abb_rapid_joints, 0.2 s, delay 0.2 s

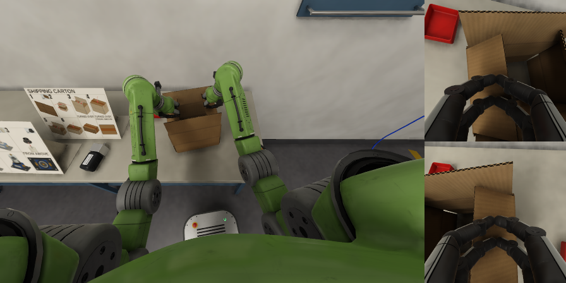R joints -8 -5 81 46 44 -115 136, 627 -89 249, 46 18 -87, 8 -98 -16, 0, tips 18 -7 146, 18 6 146, -18 7 146, -18 -5 145. L joints -8 -14 83 58 49 -121 139, 590 98 254, 46 -19 -87, -10 -98 16, 0, tips 18 7 146, 18 -6 146, -18 -6 146, -18 6 145. Torso joints 780. Base. Head -9 58. Camera 101 -11 752, 51 -8 -85, -16 -99 0
T_ROB_R: MoveAbsJ [-8.5,-4.9,81.3,46.3,44.3,-114.7,136.3], vmax, fine, tool0;
T_ROB_R: g_MoveTo 0.0;
T_ROB_R: Set_thumb [18.3,-7.1,146.0];
T_ROB_R: Set_index [18.4,6.0,145.9];
T_ROB_R: Set_middle [-18.4,6.7,146.1];
T_ROB_R: Set_ring [-18.4,-5.2,144.6];
T_ROB_L: MoveAbsJ [-7.6,-13.5,83.0,57.7,49.0,-121.3,138.7], vmax, fine, tool0;
T_ROB_L: g_MoveTo 0.0;
T_ROB_L: Set_thumb [18.4,6.8,146.1];
T_ROB_L: Set_index [18.4,-6.1,145.9];
T_ROB_L: Set_middle [-18.4,-6.4,146.2];
T_ROB_L: Set_ring [-18.4,5.6,144.6];
Set_torso [780.3];
Set_base [0.0,0.0,0.0];
Set_head [-9.2,58.4];

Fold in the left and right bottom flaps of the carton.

T_ROB_R: MoveAbsJ [-11.1,-6.0,76.4,47.3,39.5,-107.7,133.8], vmax, fine, tool0;
T_ROB_R: Set_thumb [18.3,-4.9,145.0];
T_ROB_R: Set_index [18.4,1.7,144.6];
T_ROB_R: Set_middle [-18.4,1.9,144.2];
T_ROB_R: Set_ring [-18.4,-5.7,144.2];
T_ROB_L: MoveAbsJ [-11.6,-14.4,77.8,59.0,42.5,-113.8,138.0], vmax, fine, tool0;
T_ROB_L: Set_thumb [18.4,4.9,144.9];
T_ROB_L: Set_index [18.4,-2.1,144.4];
T_ROB_L: Set_middle [-18.4,-1.5,144.1];
T_ROB_L: Set_ring [-18.4,6.0,144.6];
Set_base [0.1,-0.2,0.0];
